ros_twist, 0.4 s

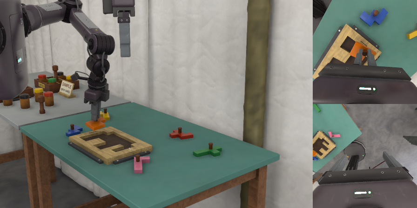R 432 -275 431, 0 0 -100, 0 -100 0, 110. L 319 302 91, -11 19 -98, 41 90 13, 14. Base. Camera 419 -1254 573, 8 96 -27, 100 -9 -2

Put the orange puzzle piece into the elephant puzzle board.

right_twist: {linear: {x: -0.002, y: 0.001, z: 0.001}, angular: {x: 0.00, y: 0.00, z: 0.00}}
right_gripper: {position: 0.110}
left_twist: {linear: {x: -0.053, y: -0.054, z: -0.010}, angular: {x: -0.43, y: -0.20, z: -0.32}}
left_gripper: {position: 0.000}
cmd_vel: {linear: {x: 0.000, y: 0.000}, angular: {z: 0.000}}
